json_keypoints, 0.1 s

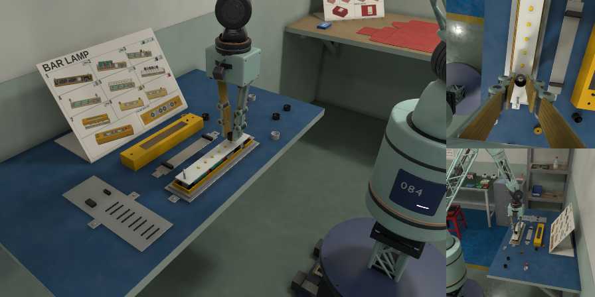R 352 -490 865, 0 0 -100, 0 -100 0, 25. Base. Camera 1061 3 1408, -66 -49 -58, -59 80 0
{"arm": {"points": [352.4, -489.8, 984.5, 352.4, -467.3, 864.5, 352.2, -512.1, 864.5]}, "base": [0.0, 0.0, 0.000]}

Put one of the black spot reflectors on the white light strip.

{"arm": {"points": [353.1, -490.6, 973.5, 353.0, -472.8, 853.5, 352.8, -508.1, 853.5]}, "base": [-0.1, 0.0, 0.000]}
